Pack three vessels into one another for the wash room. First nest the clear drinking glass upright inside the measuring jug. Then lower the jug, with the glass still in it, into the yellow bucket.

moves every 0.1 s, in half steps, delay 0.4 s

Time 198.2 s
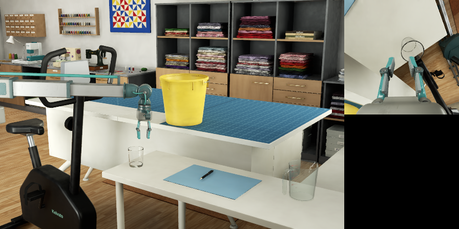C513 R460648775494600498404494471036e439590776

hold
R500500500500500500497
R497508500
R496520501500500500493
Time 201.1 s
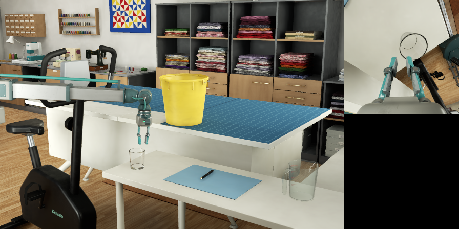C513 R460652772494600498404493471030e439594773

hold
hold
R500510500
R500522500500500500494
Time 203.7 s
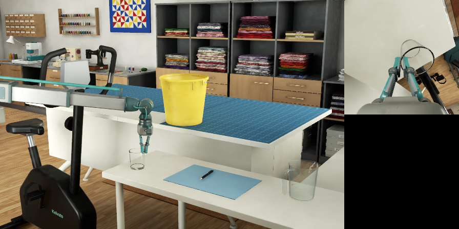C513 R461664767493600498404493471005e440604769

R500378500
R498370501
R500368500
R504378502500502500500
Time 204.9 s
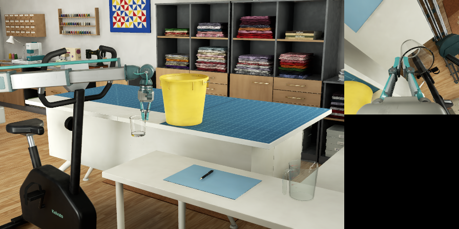C513 R463621769494600498404494472005e442566770

hold
B501500500
B505500501
B510500501
B516500501
B521500502
B526500503
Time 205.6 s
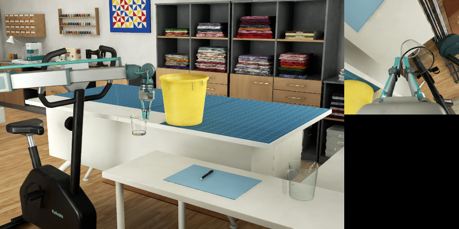C513 R464620769494600498404494472005e443565771

B531500504
B537500504
B541500504
B545500504
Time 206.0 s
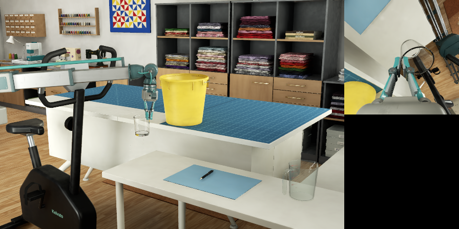C513 R469620767494600498404494472005e448565768

B549499505
B553499506
B557499506
B560498506
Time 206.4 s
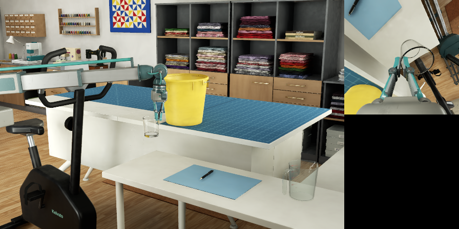C513 R482620760494600498405494471005e460565761

B563498507
B566498507
B568498507
B570497507
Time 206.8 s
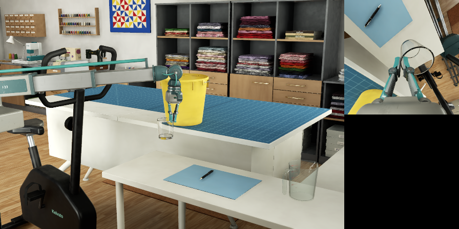C513 R500620751494600498405494469005e479565751

B571496508
B572496508
B573496508
B573495507
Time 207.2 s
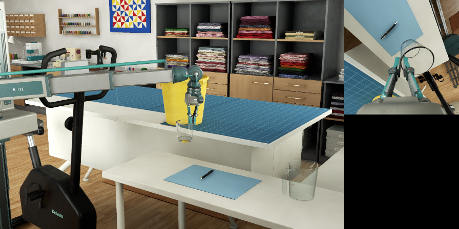C513 R520620740494600498406494467005e502565738

B573494507
B573495508
B572495508
B571493507
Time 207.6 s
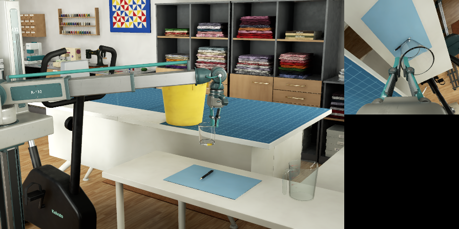C513 R548620725494600498407494465005e527565725

B569493507
B567493507
B564493507
B562493507
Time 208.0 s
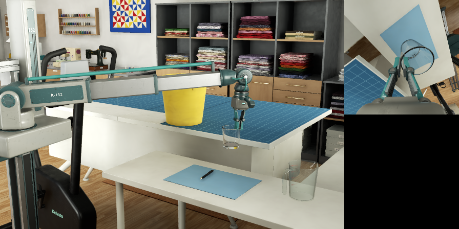C513 R574620712494600498408494463005e552565711

B558493506
B555494506
B551494505
B547493505
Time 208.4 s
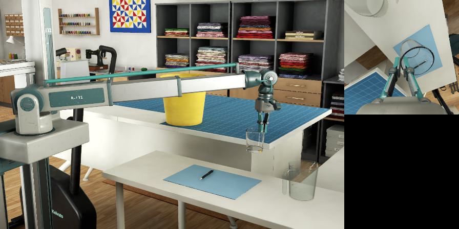C513 R597620699494600498408494461005e576565698

B543494505
B539495504
B534495503
B529495503
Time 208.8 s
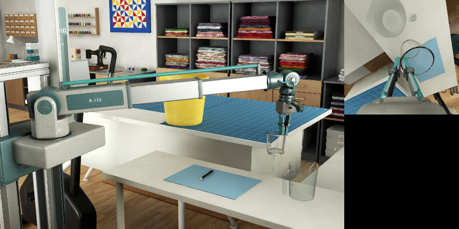C513 R615620690494600497409494459005e595565687

B524496503
B519498502
B514498501
B509498501
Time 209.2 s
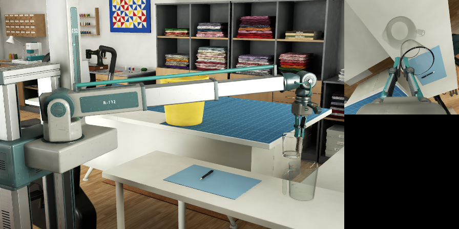C513 R631621681494600497410494458005e609565679

hold
hold
hold
hold
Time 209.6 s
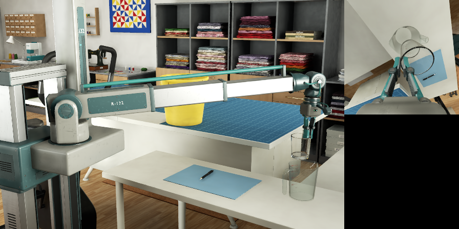C513 R637620678494600497410494457005e616565675

hold
hold
hold
hold
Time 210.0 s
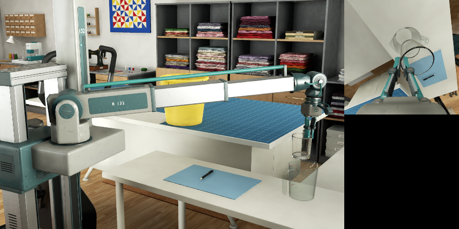C513 R638620677494600497410494457005e616565675

R502508493
R504520489500502500500
R505544483
R506568482
R504586486
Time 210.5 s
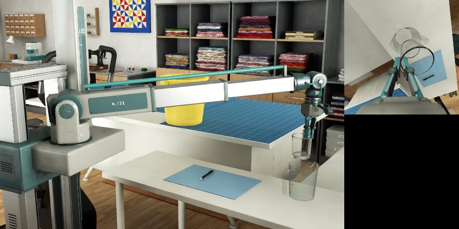C513 R638620677494600497410494457005e616565675

R502594493
R499598498
R500598500
R500600500
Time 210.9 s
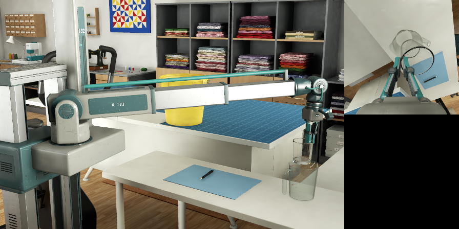C513 R639627675494600498410494458005e617571673

R500596500
R498586501
R498570501
R500550500
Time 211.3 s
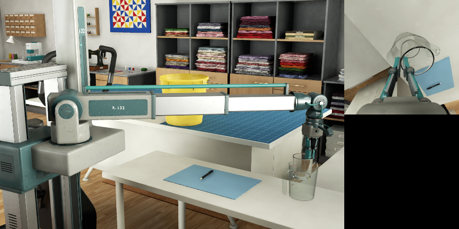C513 R639641674494600498410494458005e617586672

R500532500
R500518500
hold
hold
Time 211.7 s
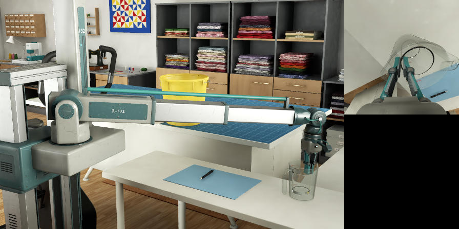C513 R639659674494600497410494458005e617600672

R500502500500502500510
R500502500500502500506
R500500500
R500496500
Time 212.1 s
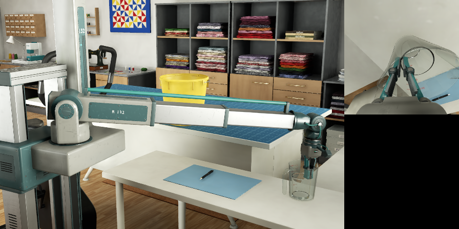C513 R639663674494600497410494458005e618604672

hold
R500494500
R500484500
R500470500
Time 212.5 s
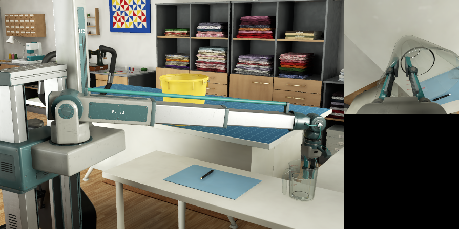C513 R639663674494600497409494459016e618604672

R499454498500496500500
R498444497501492502500
R496442495503482500500
R495444494506472498503
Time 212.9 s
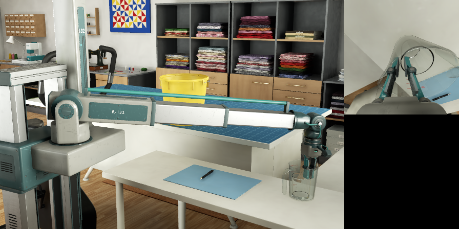C513 R639662674494600497409494459012e618603672

R493446491506464495500
R491446489506458495506
R489452483506456495500
R484462477508454497505
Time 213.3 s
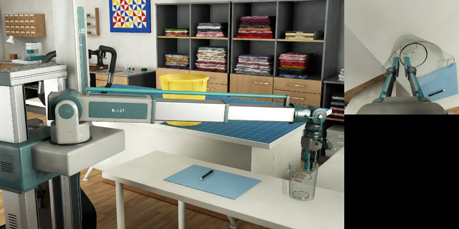C513 R639653674494600498411494455012e617595671

R478476466506454495500
R472486458506454495505
R470492455505454493500
R470496455505454493504
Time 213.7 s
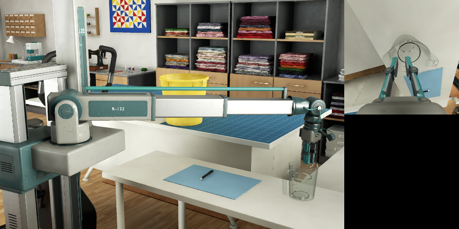C513 R638645672497600500422498438018e614587668

R471498457505456493500
R473498460505460493500
R481498469503468495500
R487498480503478498500
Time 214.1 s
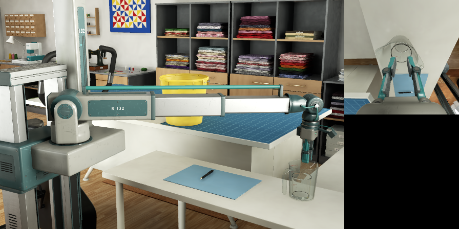C513 R634641666499600503441502419028e609584661

hold
R496500495500496500500
hold
R499500498
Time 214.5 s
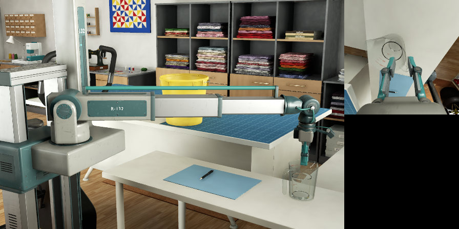C513 R629641659502600507465507406032e603584653

hold
hold
R502508499
R502518499500500500496
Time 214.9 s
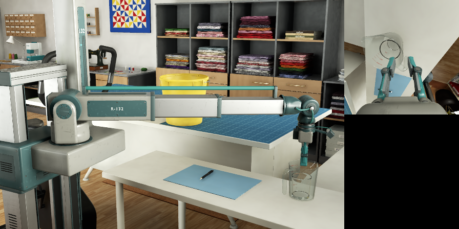C513 R628641657502600508470508405032e602584652

R503536498
R502548499500500500494
R502554499
R500552500
R500542500
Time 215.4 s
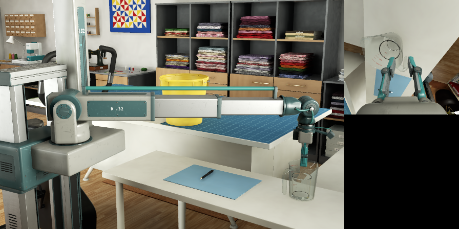C513 R628642657502600507470508405032e602585652

R500532500
hold
R500508500
hold
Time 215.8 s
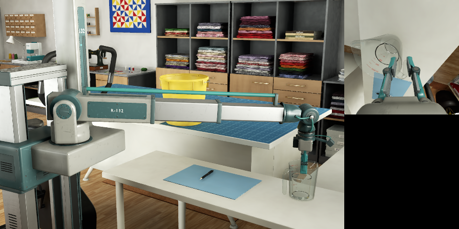C513 R628650657502600507470508405026e602592651

R500500500500500500475
hold
hold
hold
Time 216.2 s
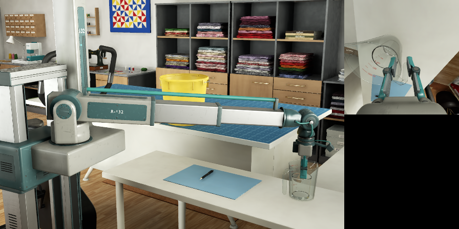C513 R628654657502600507470508405026e602596652

hold
hold
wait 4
R499498498
R499490498
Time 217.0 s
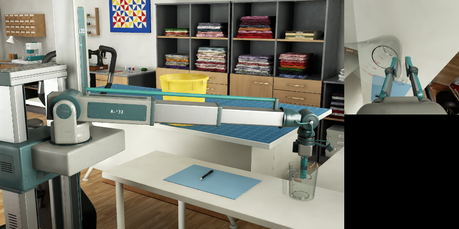C513 R628654657502600507470508405013e602596652

R499478498
R500452500
R501430502
R500412500
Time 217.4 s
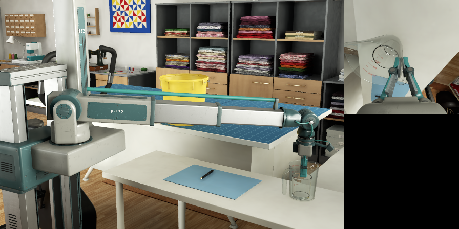C513 R628654657502600507470508405005e602596652

R500410500
R500426500
R498448501
R498472501
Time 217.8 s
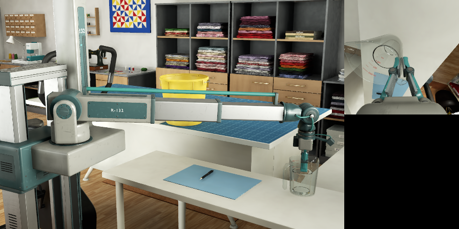C513 R628648657502600507470507405005e602590652

hold
R500494500
hold
hold
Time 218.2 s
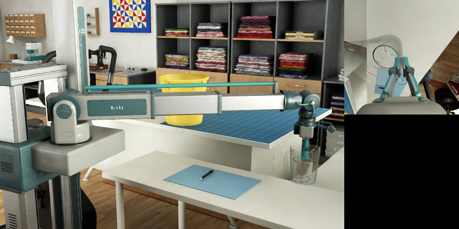C513 R628635657502600507470507405005e602579652

R495486507
R490472516
R479450532
R470428549
R460412565503498500500
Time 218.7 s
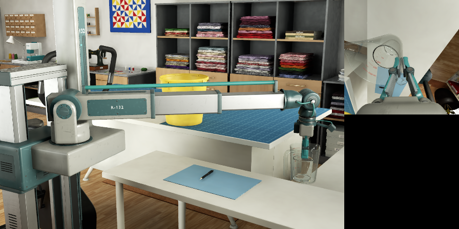C513 R628634657502600507470507405005e602578652

R452404578
R447404585
R442408591502500499500
R440414595
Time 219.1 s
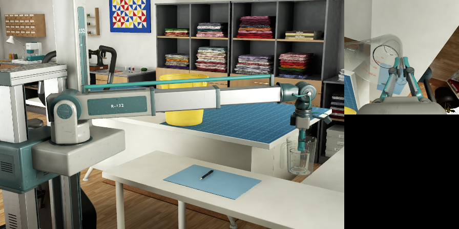C513 R625626663502600507470507405005e599572656

R438420600502498499500
R437428604
R436432606
R435434608
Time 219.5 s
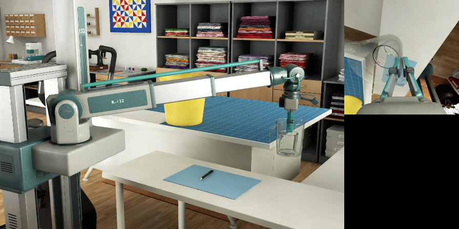C513 R616610677502600507471507405005e591558668

R435434608
R432436607503498500500
R433436609
R433436609
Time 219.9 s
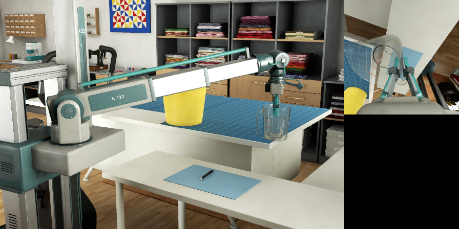C513 R607600693502600507472507404005e581547683

R435434608
R433434606
R433436606503498500500
R432436607
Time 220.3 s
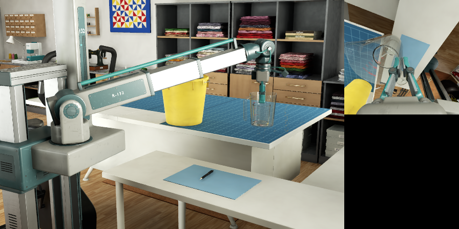C513 R594588713502600507472508404005e571538699

R433436609
R433436609
R435436608
R435436608502498499500
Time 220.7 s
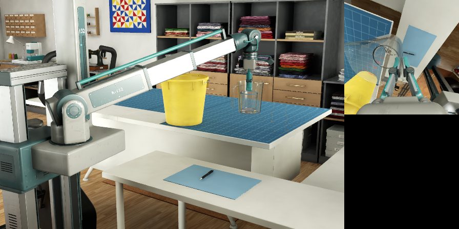C513 R583577731502600508473508404005e561528715

R433434606
R433438609
R431440610
R431446610503498500500
